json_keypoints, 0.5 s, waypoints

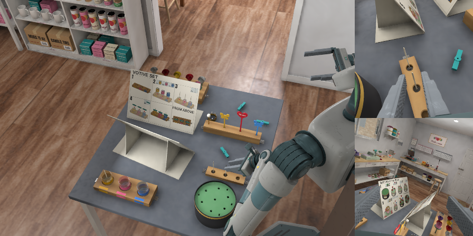R 439 -245 513, 53 84 -8, 84 -51 18, 128. L 420 202 108, 63 31 -71, 44 -90 -1, 29. Base. Camera -363 887 1634, 59 -31 -75, -53 -84 -6
{"right": {"points": [375.5, -346.3, 523.0, 377.4, -207.3, 499.5, 501.6, -283.3, 526.5]}, "left": {"points": [343.6, 164.4, 192.9, 430.4, 179.9, 107.9, 408.8, 224.3, 108.2]}, "base": [0.0, 0.0, 0.000]}

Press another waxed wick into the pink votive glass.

{"right": {"points": [375.8, -346.0, 522.8, 377.8, -207.0, 499.2, 501.9, -283.0, 526.3]}, "left": {"points": [359.4, 173.3, 167.5, 444.2, 192.7, 82.4, 426.6, 229.0, 82.7]}, "base": [0.0, 0.2, -0.001]}
